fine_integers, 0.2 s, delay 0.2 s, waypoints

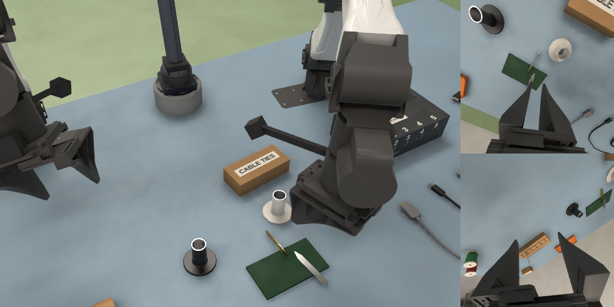R 294 -225 121, 38 21 -90, 18 94 30, 75. L 417 78 80, 3 -9 -100, -48 87 -9, 20. Camera 782 -158 594, -69 24 -69, 33 95 1
29449,-22464,12120,3288,27307,3694,7500,41687,7786,7970,-7722,30379,-1469,2000

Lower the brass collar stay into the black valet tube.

29448,-22464,12121,3288,27307,3694,7500,41016,4315,4970,-4344,31157,-369,2000
